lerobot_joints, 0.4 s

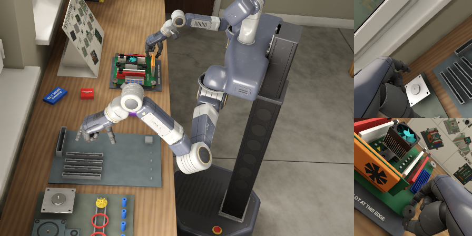R joints 73 75 -87 99 79 -58 -6, 502 -280 41, 0 0 -100, 87 50 0, 13, tips 15 27 124, 15 65 126, 6 43 74, -10 40 66, -22 39 59. L joints 93 84 -46 85 74 -96 3, 380 573 252, 0 1 -100, -94 -34 -1, 72, tips 15 13 123, 15 -106 123, 6 -43 74, -10 -40 66, -21 -39 59. Torso joints 456. Base. Camera -116 1498 1293, 18 -73 -66, -94 -33 11
{"right_j1.pos": 72.8, "right_j2.pos": 74.7, "right_j3.pos": -86.9, "right_j4.pos": 98.6, "right_j5.pos": 79.1, "right_j6.pos": -58.3, "right_j7.pos": -6.4, "right_grip.pos": 13, "right_thumb_x.pos": 15.1, "right_thumb_y.pos": 26.7, "right_thumb_z.pos": 124.3, "right_index_x.pos": 14.9, "right_index_y.pos": 65.2, "right_index_z.pos": 125.5, "right_middle_x.pos": 6.3, "right_middle_y.pos": 43.4, "right_middle_z.pos": 74.5, "right_ring_x.pos": -9.9, "right_ring_y.pos": 40.1, "right_ring_z.pos": 65.8, "right_little_x.pos": -21.6, "right_little_y.pos": 39.2, "right_little_z.pos": 59.3, "left_j1.pos": 92.8, "left_j2.pos": 84.0, "left_j3.pos": -45.7, "left_j4.pos": 84.7, "left_j5.pos": 73.9, "left_j6.pos": -95.5, "left_j7.pos": 2.6, "left_grip.pos": 75, "left_thumb_x.pos": 15.1, "left_thumb_y.pos": 12.6, "left_thumb_z.pos": 122.8, "left_index_x.pos": 15.5, "left_index_y.pos": -105.6, "left_index_z.pos": 123.4, "left_middle_x.pos": 6.2, "left_middle_y.pos": -43.4, "left_middle_z.pos": 74.0, "left_ring_x.pos": -9.7, "left_ring_y.pos": -40.3, "left_ring_z.pos": 65.6, "left_little_x.pos": -21.4, "left_little_y.pos": -38.8, "left_little_z.pos": 59.3, "t1.pos": 456.4, "forward.pos": 0.0, "left.pos": 0.0, "turn_left.pos": 0.0}

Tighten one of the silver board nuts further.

{"right_j1.pos": 72.8, "right_j2.pos": 74.7, "right_j3.pos": -87.0, "right_j4.pos": 98.5, "right_j5.pos": 79.0, "right_j6.pos": -58.3, "right_j7.pos": -6.4, "right_grip.pos": 8, "right_thumb_x.pos": 15.6, "right_thumb_y.pos": 33.4, "right_thumb_z.pos": 122.8, "right_index_x.pos": 16.5, "right_index_y.pos": 54.0, "right_index_z.pos": 122.9, "right_middle_x.pos": 6.1, "right_middle_y.pos": 43.5, "right_middle_z.pos": 74.2, "right_ring_x.pos": -9.9, "right_ring_y.pos": 40.2, "right_ring_z.pos": 65.7, "right_little_x.pos": -21.4, "right_little_y.pos": 39.2, "right_little_z.pos": 59.2, "left_j1.pos": 92.7, "left_j2.pos": 84.0, "left_j3.pos": -45.7, "left_j4.pos": 84.7, "left_j5.pos": 73.9, "left_j6.pos": -95.5, "left_j7.pos": 2.6, "left_grip.pos": 75, "left_thumb_x.pos": 15.5, "left_thumb_y.pos": 12.4, "left_thumb_z.pos": 123.0, "left_index_x.pos": 15.4, "left_index_y.pos": -106.1, "left_index_z.pos": 123.5, "left_middle_x.pos": 6.3, "left_middle_y.pos": -43.4, "left_middle_z.pos": 74.1, "left_ring_x.pos": -9.7, "left_ring_y.pos": -40.3, "left_ring_z.pos": 65.7, "left_little_x.pos": -20.9, "left_little_y.pos": -38.9, "left_little_z.pos": 58.5, "t1.pos": 456.4, "forward.pos": 0.0, "left.pos": 0.0, "turn_left.pos": 0.0}
